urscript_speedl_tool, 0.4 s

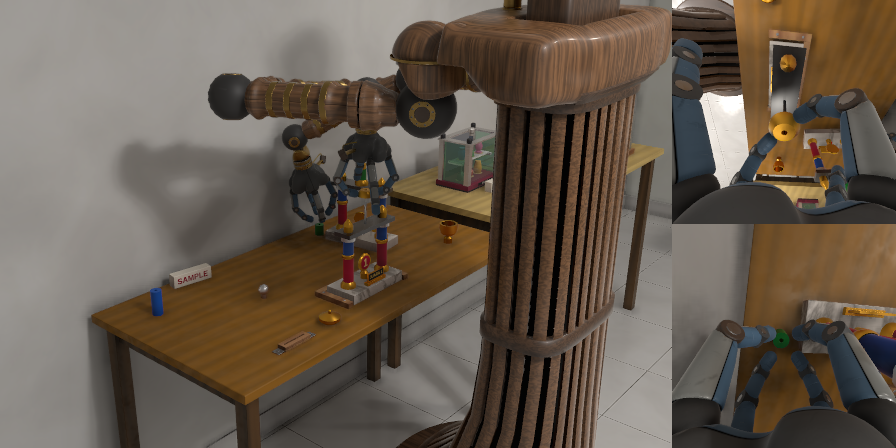R -62 921 2499, 25 96 16, 28 8 -96, 40, tips 0 -30 179, 30 0 179, 0 30 179, -30 0 179. L 77 719 2089, 0 100 1, -99 0 -15, 39, tips 0 31 162, 132 0 168, 0 -28 162, -138 0 164. Base. Camera 1713, 0 36 93, 100 1 0

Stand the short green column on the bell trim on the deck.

speedl(in_tool([-0.016, 0.004, 0.047, 0.00, 0.00, 0.00]), a=5) # right
rq_move(203) # right
set_thumb([0.000, 0.000, 0.000]) # right
set_index([0.000, 0.000, 0.000]) # right
set_middle([0.000, 0.000, 0.000]) # right
set_ring([0.000, 0.000, 0.000]) # right
speedl(in_tool([-0.002, -0.001, 0.036, -0.04, 0.02, 0.00]), a=5) # left
rq_move(208) # left
set_thumb([0.000, 0.000, 0.000]) # left
set_index([0.000, 0.000, 0.000]) # left
set_middle([0.000, 0.000, 0.000]) # left
set_ring([0.000, 0.000, 0.000]) # left
set_base([0.000, 0.000, 0.000])
